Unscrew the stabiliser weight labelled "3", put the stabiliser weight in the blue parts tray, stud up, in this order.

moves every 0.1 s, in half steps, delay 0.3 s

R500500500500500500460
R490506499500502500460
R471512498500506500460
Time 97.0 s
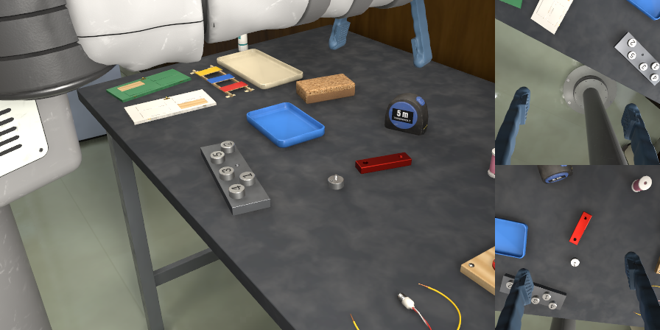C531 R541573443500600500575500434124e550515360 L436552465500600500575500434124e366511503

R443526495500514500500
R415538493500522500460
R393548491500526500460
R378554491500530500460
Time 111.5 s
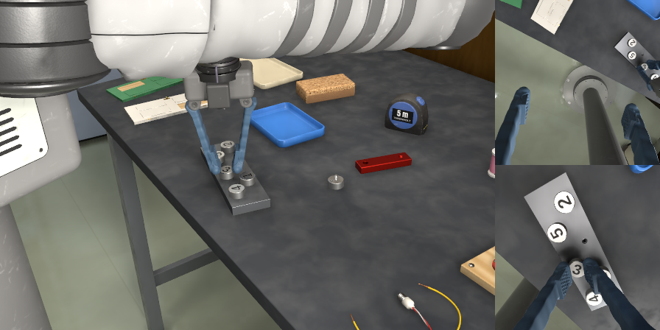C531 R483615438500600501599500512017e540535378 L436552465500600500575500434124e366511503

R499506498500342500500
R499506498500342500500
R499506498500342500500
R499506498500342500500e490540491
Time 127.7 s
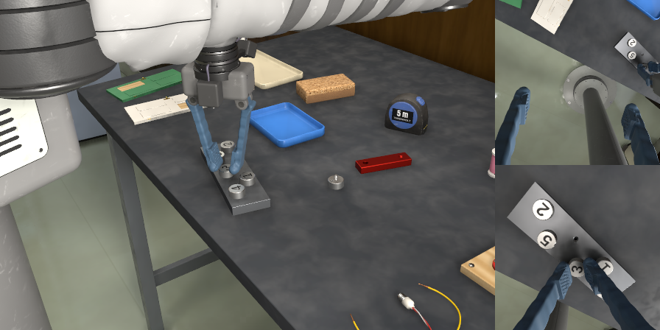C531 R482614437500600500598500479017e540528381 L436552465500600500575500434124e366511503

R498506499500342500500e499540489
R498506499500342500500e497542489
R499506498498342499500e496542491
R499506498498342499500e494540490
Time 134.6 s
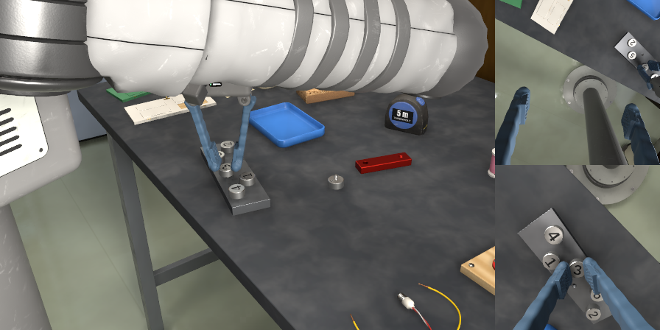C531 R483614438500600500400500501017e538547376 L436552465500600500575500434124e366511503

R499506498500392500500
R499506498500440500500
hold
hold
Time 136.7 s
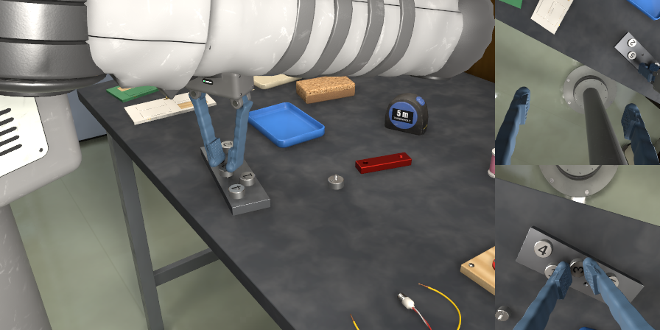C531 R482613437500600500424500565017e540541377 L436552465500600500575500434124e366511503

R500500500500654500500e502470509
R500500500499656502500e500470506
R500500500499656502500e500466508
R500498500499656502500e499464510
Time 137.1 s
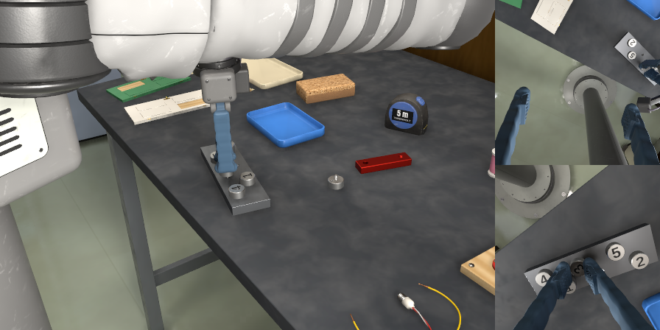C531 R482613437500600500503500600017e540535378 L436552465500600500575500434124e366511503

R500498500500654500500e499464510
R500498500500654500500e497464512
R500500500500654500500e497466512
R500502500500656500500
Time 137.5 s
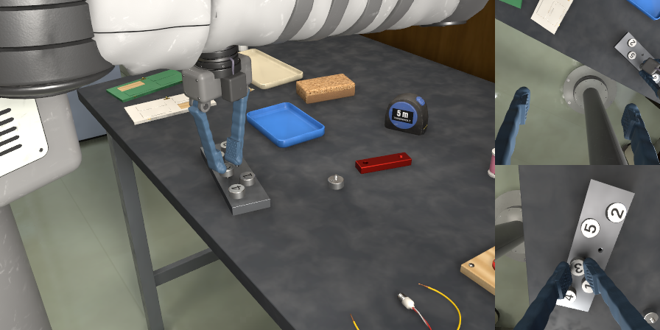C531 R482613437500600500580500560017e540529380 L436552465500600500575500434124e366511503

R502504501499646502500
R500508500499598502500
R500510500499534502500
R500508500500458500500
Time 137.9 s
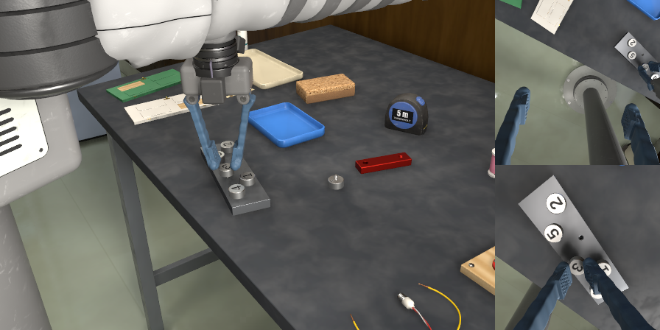C531 R482613437500600500597500476017e540523382 L436552465500600500575500434124e366511503

R500506500500400500500
R499506498500366500500
R499506498500352500500
R499506498498350499500e503542490
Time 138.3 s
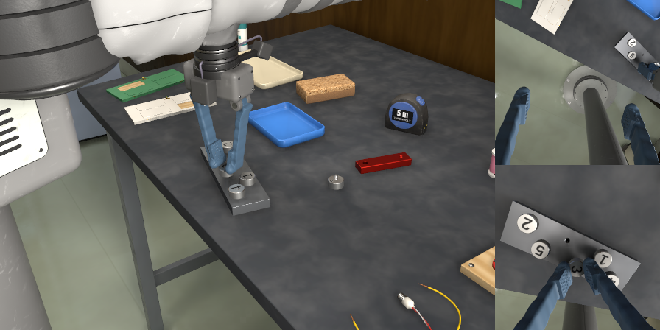C531 R483614437500600500583500444017e540521382 L436552465500600500575500434124e366511503

R499506498498348499500
R499506498498348499500
R499506498500348500500
R499506498500348500500
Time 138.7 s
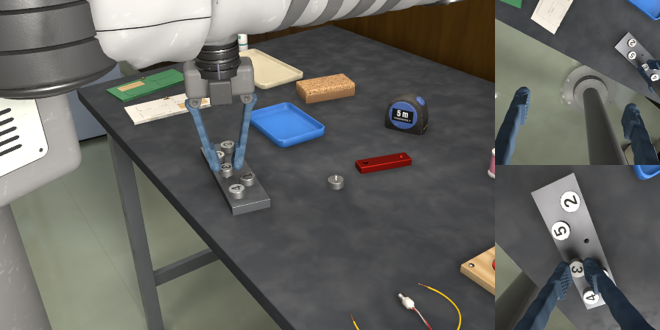C531 R483614438500600501598500519017e540526381 L436552465500600500575500434124e366511503

R499506498500348500500
R499506498500348500500
R499506496500348500500
R499506496500348500500e497542487
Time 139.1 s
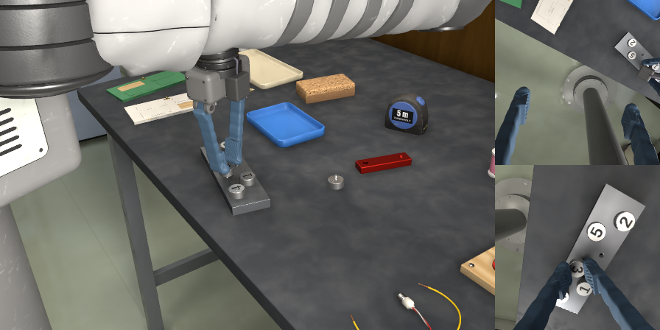C531 R483614438500600500550500587017e540532379 L436552465500600500575500434124e366511503

R499506496500348500500
R501506496500348500500
R501506496500348500500
R501506496500348500500
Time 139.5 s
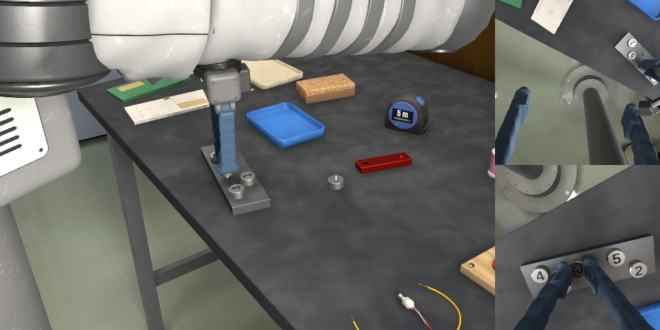C531 R482614438500600500467500594017e540537378 L436552465500600500575500434124e366511503

R501506498500356500500
R501506498500396500500
hold
hold
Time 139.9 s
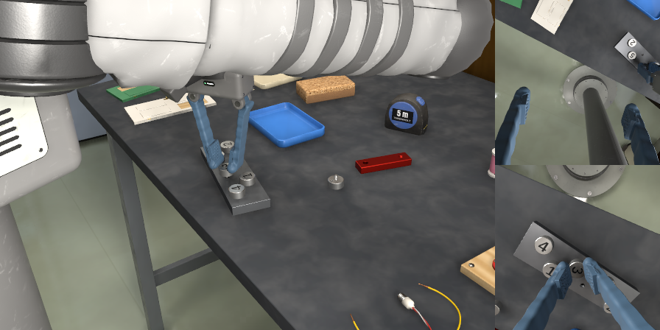C531 R482614438500600500407500536017e539542377 L436552465500600500575500434124e366511503

hold
hold
R499500498499498502514e499508498
R499494498500502500500
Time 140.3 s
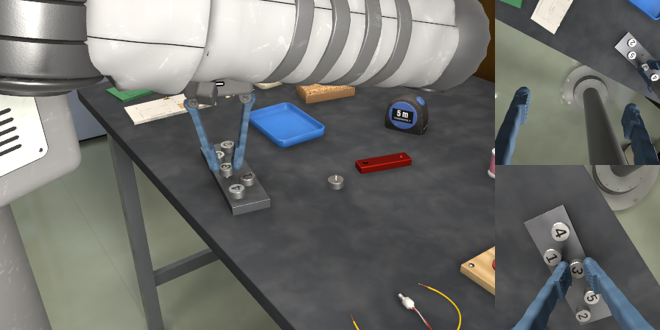C531 R482614437500600500400500493017e539545376 L436552465500600500575500434124e366511503

R499492498499522496500
R500492500501548488500
R500496500503578482500
R500496500505600476500
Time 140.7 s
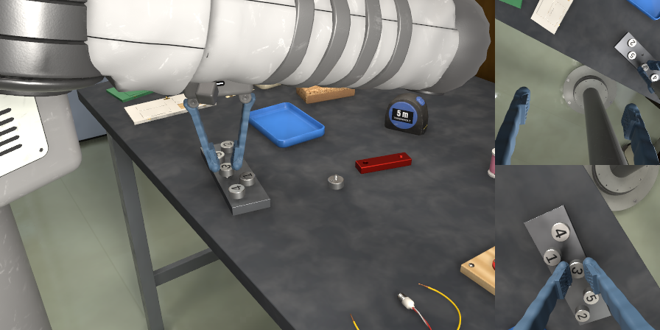C531 R482613437500600500400500493017e539545376 L436552465500600500575500434124e366511503

R499496498509612474500
R498494499514618473500e473440561
R498496499520618472500e466440561
R498496499525618472500e459440563
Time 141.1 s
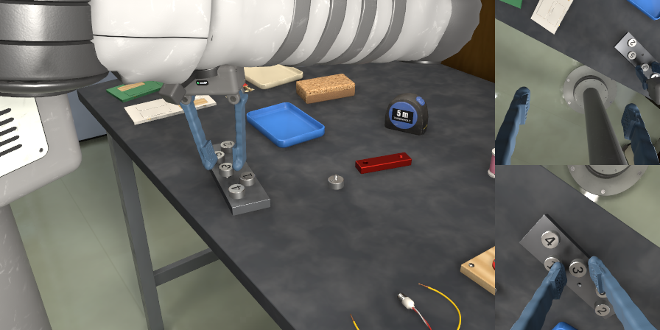C531 R482612437510599500408510537031e538539381 L436552465500600500575500434124e366511503

R498498501529616471500e453438566
R499500502531610469500e446440566
R499502502526586474500
R501502502515552483500
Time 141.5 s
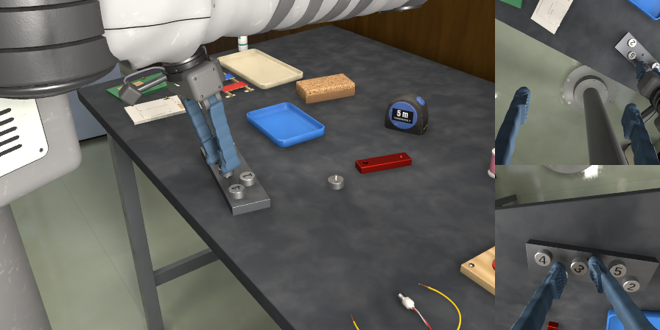C531 R482612437526597499453514587031e533529391 L436552465500600500575500434124e366511503

R500502500
hold
R500500500500500500500
hold
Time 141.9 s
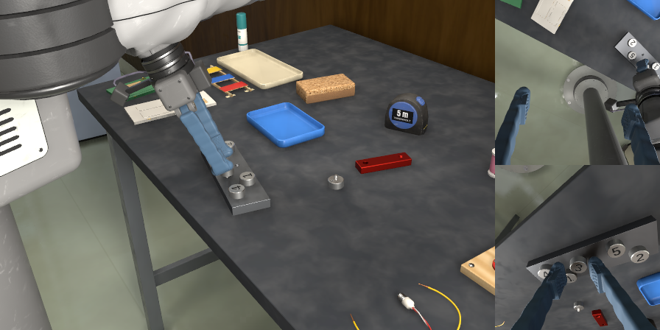C531 R482612437538592497499504600031e524521400 L436552465500600500575500434124e366511503

hold
R500500500 L478496519
L456490540
R499502502504506495500 L428484563
R499506504505512489500 L416480576
R498512506504516485500 L416482576
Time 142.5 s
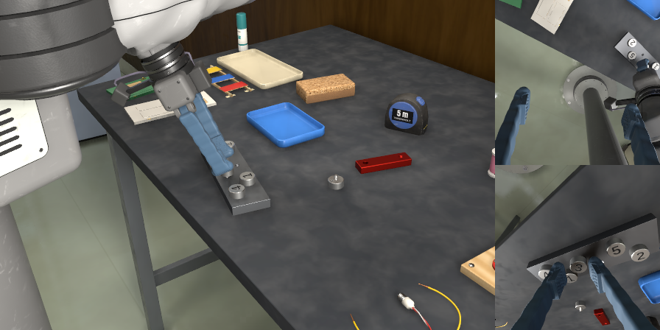C531 R482612437538592497500504600031e524520401 L436552466500600500575500434124e365511503

R499518504504516485500 L423482568
R499518502502510486500 L439486554
R502518501 L453490541
R500510500500500494500 L472494525
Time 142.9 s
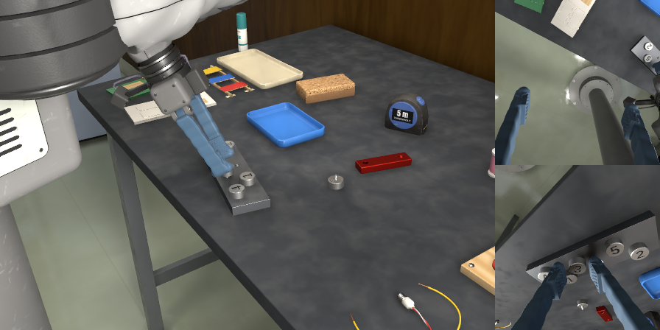C531 R482613438542591497505501600031e521520403 L423549477500600500575500434124e346509500

R500506500 L486498513
hold
hold
hold
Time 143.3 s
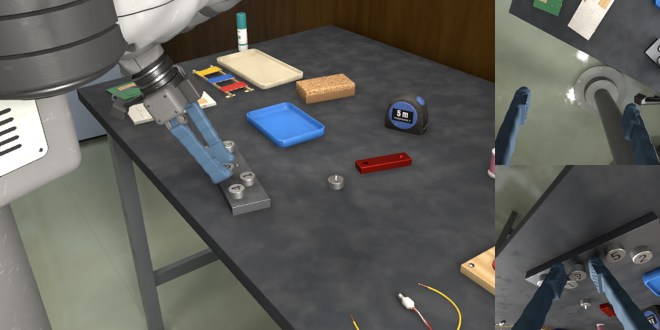C531 R482616438548588496509500600031e516520407 L414547485500600500575499434124e335508496

R500500500500500500492
hold
hold
hold
R499500502500496500500
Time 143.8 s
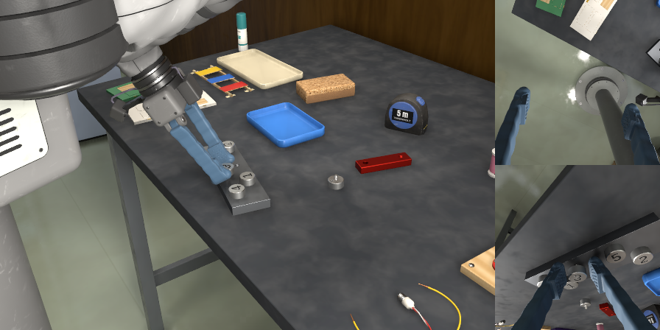C531 R482616438548587496509500600031e516520407 L414547485500600500575500434124e335508495

R499500502500474500500
R500500500500448500500
R502500501502428501500e546526463
R502500501500420500500e555534451
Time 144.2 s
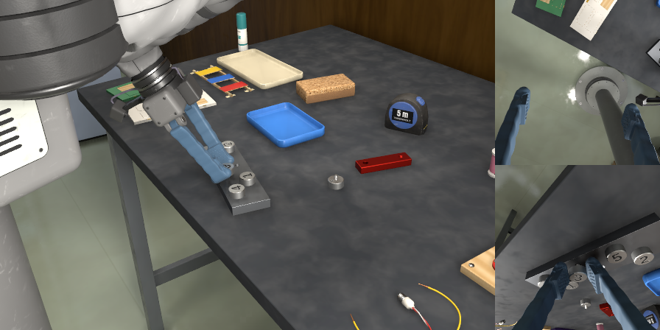C531 R482616438549587496508500600024e516520407 L414547485500600500575500434124e335508495

R502500501500418500500
R502500501500418500500
R502500501500418500500
R500500500500422500500
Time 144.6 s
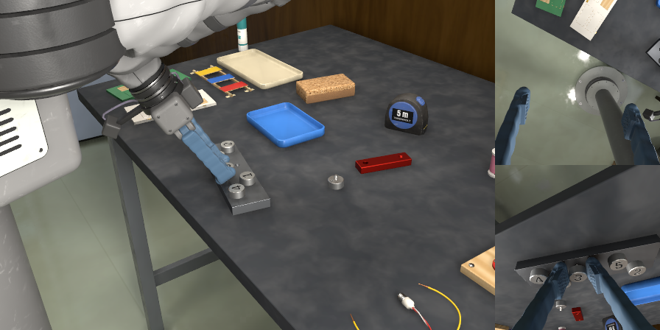C531 R482616438546587515469500595024e522523402 L414547485500600500575500434124e335508495

R501500498498444499500
hold
R500500500500490500500
hold
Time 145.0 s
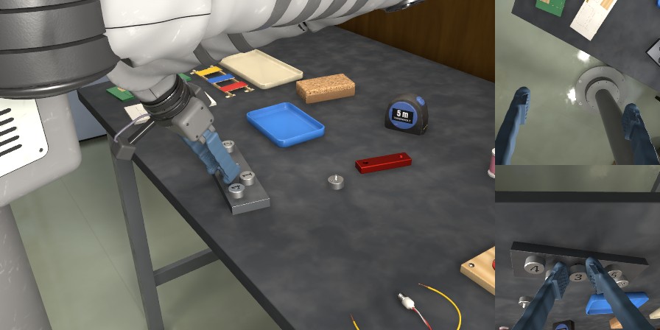C531 R482616438534587535430500571024e532529391 L414547485500600500575500434124e335508495

hold
R500500500500500500500
R500492500
R500478500
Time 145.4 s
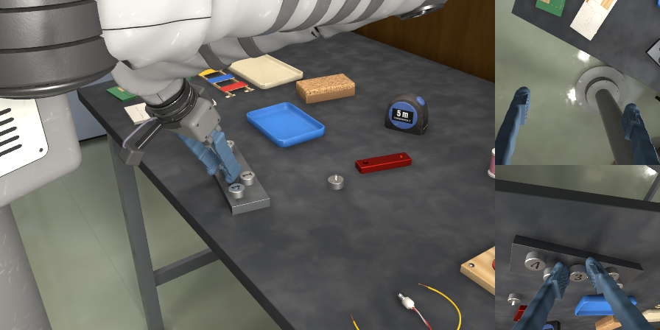C531 R482616438532587537424500565024e535530387 L414547485500600500575500434124e335508495

R502466507502506509500
R509462521504518522500
R522468541510534540500
R534480565514548556500
R542488580516558569500
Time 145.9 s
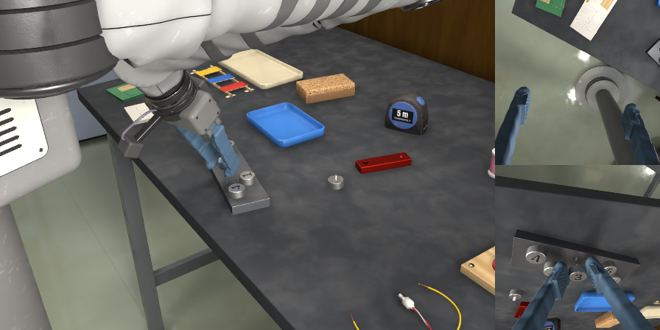C531 R482612438530588537425498566024e536528387 L414547485500600500575500434124e335508495

R546494590514562575500
R547494590512564576500
R547494590508564577500
R548494588501564579500
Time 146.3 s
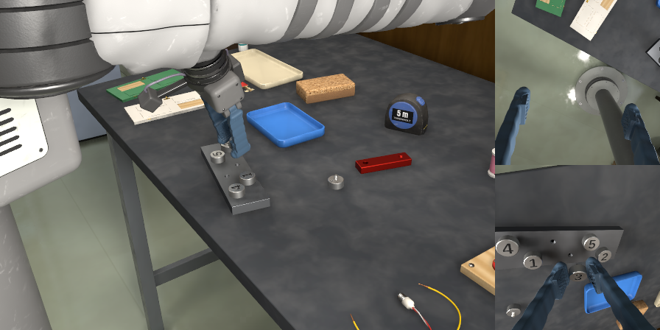C531 R487609449512592537450473583024e542529376 L414547485500600500575500434124e335508495

R548494588498564581500
R548494588492564579500
R547496586487560575500
R543498583484554572500
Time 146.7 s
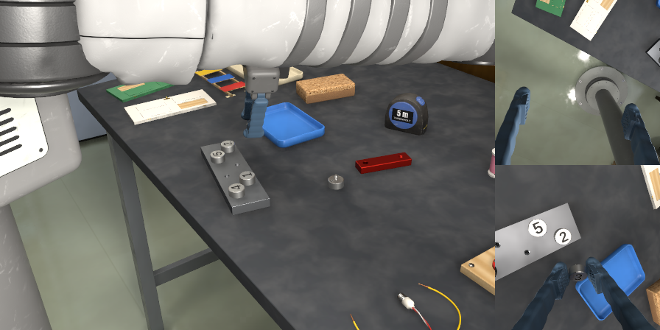C531 R494608463485591539499460592024e546535367 L414547485500600500575500434124e335508495

R541500578484548566500
R535502568484540556500
R527508551487534546500
R518516532491524533500
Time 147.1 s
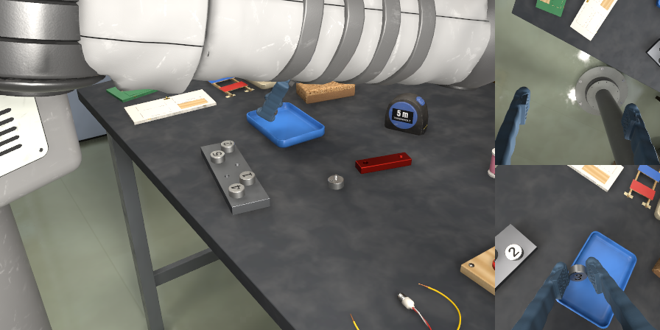C531 R502608478461582541544478587024e544541369 L414547485500600500575500434124e335508495

R510526515
R503526505498506508500
hold
R500508500
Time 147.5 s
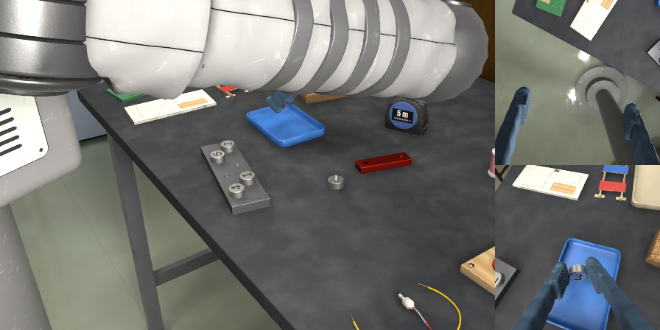C531 R506609486448574543562499578024e539547375 L414547485500600500575500434124e335508495

hold
hold
hold
R499510502
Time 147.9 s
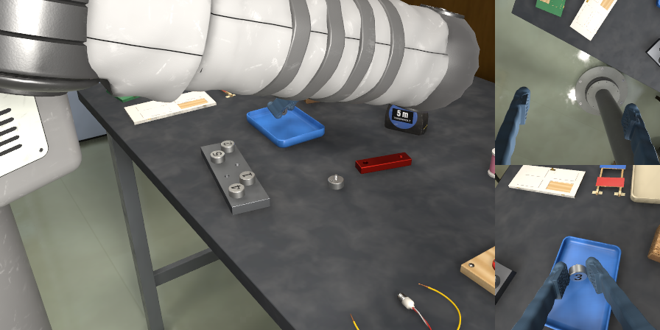C531 R506612486447573543564500577024e537550376 L414547485500600500575500434124e335508495

R497518503
R497526503
R495524503
R497520503
R498516501
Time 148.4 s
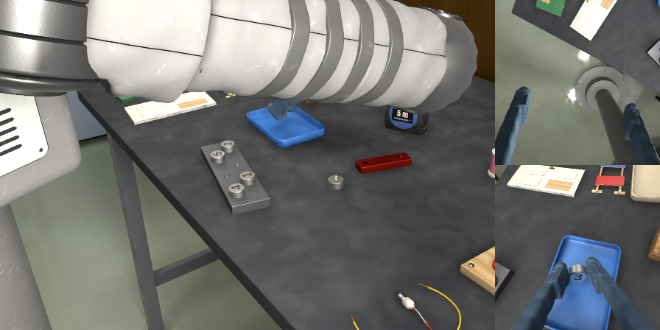C531 R506613486447573543564500577024e537550376 L414547485500600500575500434124e335508495

R500512500
R503508497
R505506497
R505506497500500500507
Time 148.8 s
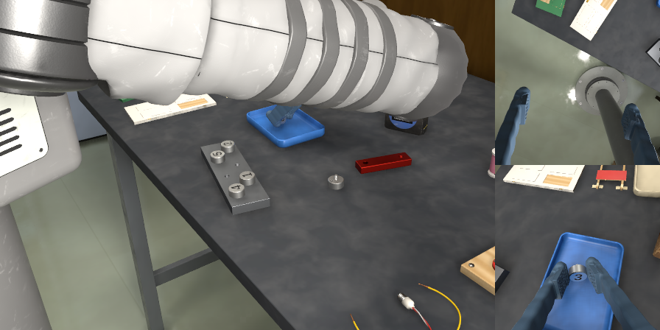C531 R506617487447573543563500577024e535552377 L414547485500600500575500434124e335508495

hold
hold
hold
R500498500499500498500
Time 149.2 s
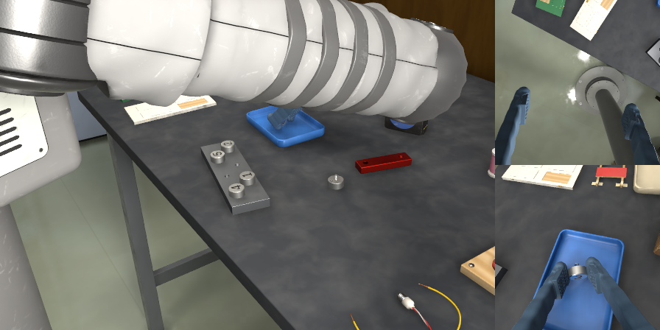C531 R506618487447573543564500577024e535553377 L414547485500600500575500434124e335508495

R498498499493500490500
R498498501483500479500
R495500503472500467500
R497502503464500459500
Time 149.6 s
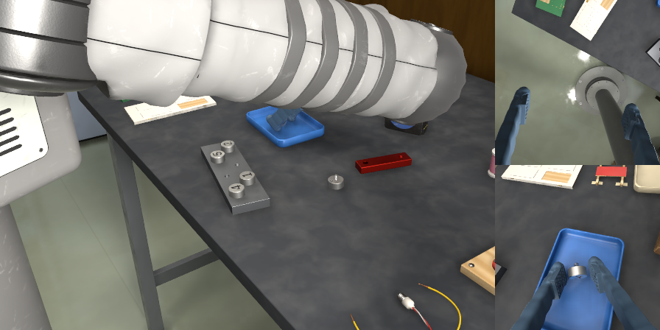C531 R506618486447573543564500577031e535553377 L414547485500600500575500434124e335508495

R497502503460500451500e463416589
R499502504458500451500
R499502504462500452500
R499502504464500457500
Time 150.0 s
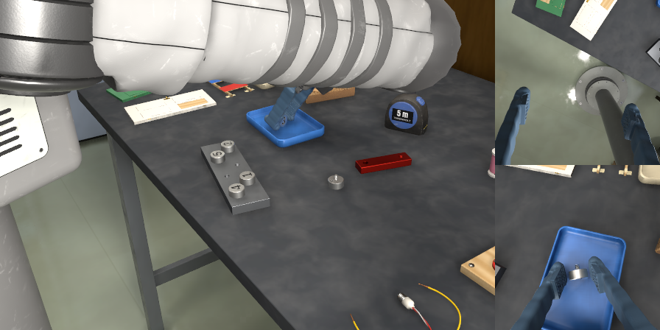C531 R506618487459585533563500577031e534546383 L414547485500600500575500434124e335508495

R499502502470500465500
R499500502477500471500
hold
R500500500493500490500
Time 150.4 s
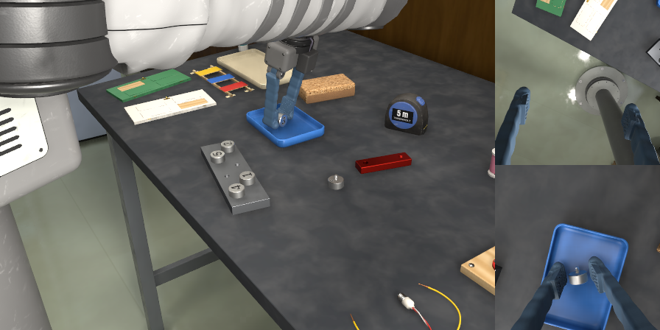C531 R505619487484598513564500577031e524535398 L414547485500600500575500434124e335508495

hold
hold
hold
hold
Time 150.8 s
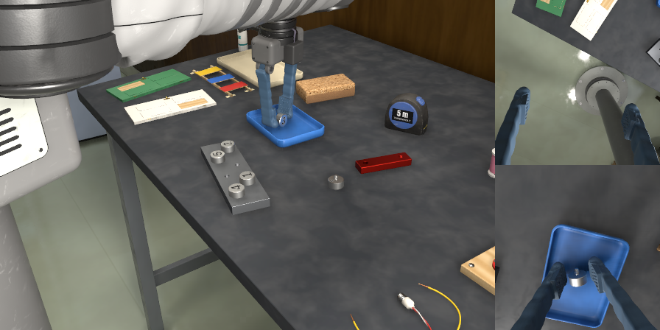C531 R505619487497600503564500577031e517532405 L414547485500600500575500434124e335508495

R497500503
R495500505500500500492
hold
hold
hold
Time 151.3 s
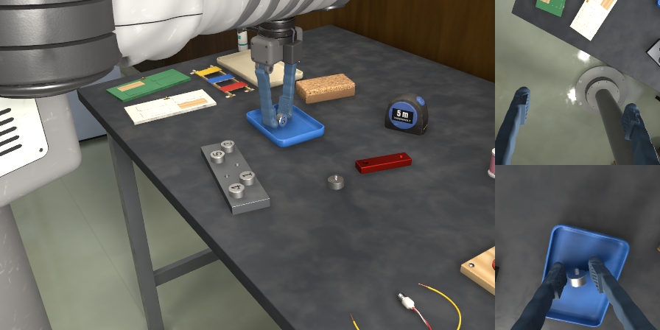C531 R505619488498600502564500577031e516532406 L414547485500600500575500434124e335508495

hold
hold
R500500500501500502500
R501498498507500510500
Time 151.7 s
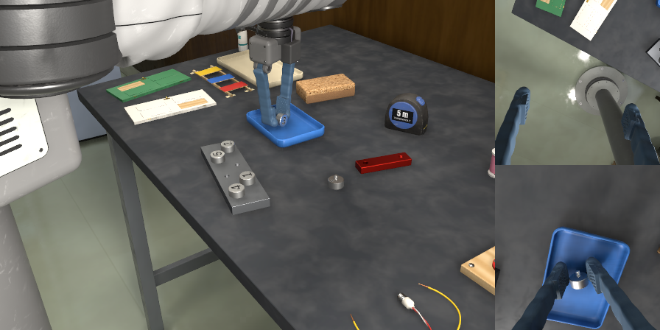C531 R505619488498600502564500577024e515532406 L414547485500600500575500434124e335508495

R501496498515500519500
R503494497526500532500
R503492497536500543500e584530414
R505492495542500549500
R506492493544500552500
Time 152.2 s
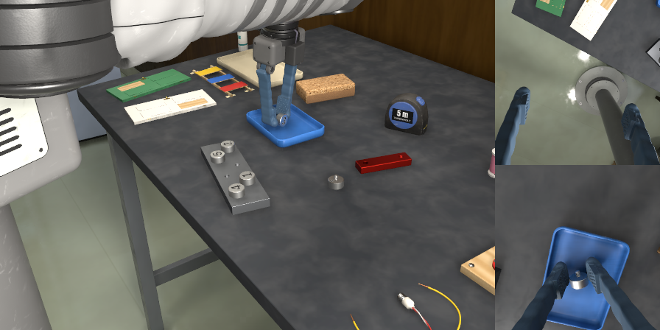C531 R505619488491599507564500577024e518533404 L414547485500600500575500434124e335508495

R505494495540500549500
R507496496536500543500
R509500496525500530500
R510504494
